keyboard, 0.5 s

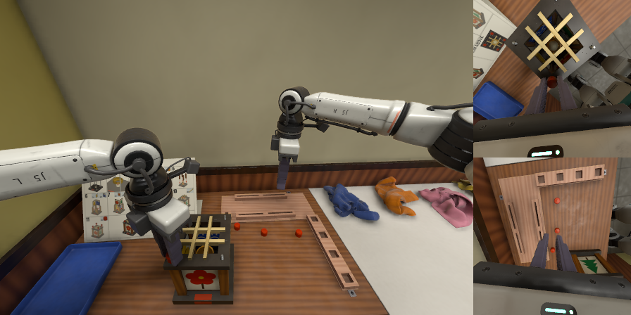R 143 348 438, 0 100 0, -20 0 -98, 18. L -146 379 224, 0 100 0, 83 0 -56, 24. Base. Camera 1374, 0 50 87, 100 0 0

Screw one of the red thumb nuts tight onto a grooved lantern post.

L> e8 z15
